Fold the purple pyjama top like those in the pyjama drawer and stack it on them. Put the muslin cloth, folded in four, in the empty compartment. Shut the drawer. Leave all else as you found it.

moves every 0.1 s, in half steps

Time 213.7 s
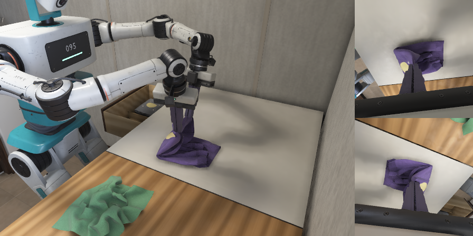C530 R504623441504596526405496530002e432570395 L513624464483596479587504451002e486560543

R543532481498510498500 L540532483499492496500
R539534483499508494500 L539536483497492494500
R536538484497508490500 L536540484497492492500
R532544486495508489500 L534544484495492489500
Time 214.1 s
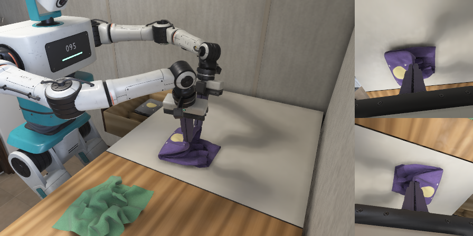C530 R512631437510596525407500536002e434572399 L522632460488597477590500456002e486564537

R530548488495506489500 L530548486495492489500
R523542491497506492500 L523540491495494491500
R515532492497504494500 L515530494497496494500
R509514495 L508516497
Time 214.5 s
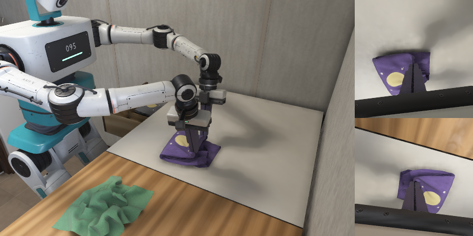C530 R517640435516596522408507539002e434576400 L527641458495596474591493460002e486568536

R502504498
hold
hold
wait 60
R504502499 L504504499
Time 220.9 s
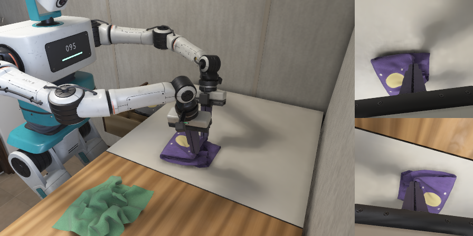C530 R518640435517596521408507539002e434577400 L527641458496596474591493460002e486568536

R508504497500500498500 L509508495500500498500
R510508497499500496500 L515510492499500496500
R513510496 L521510491
R511510495499500496500 L519506492498498498500
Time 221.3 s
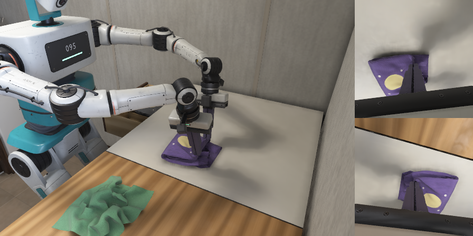C530 R520642434518596521408509539002e434577402 L530643456497596473591491460002e486570533

R509508495 L515504494499498496500
L508502497
hold
hold
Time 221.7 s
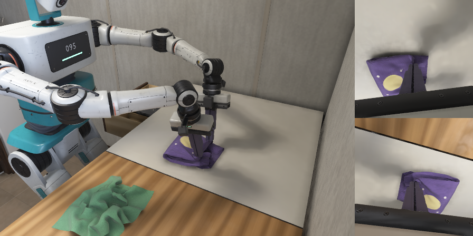C530 R521643433520596520409510539002e434578402 L532644455499596473591489461002e486570532

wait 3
L502500500
hold
L502500500
hold
hold
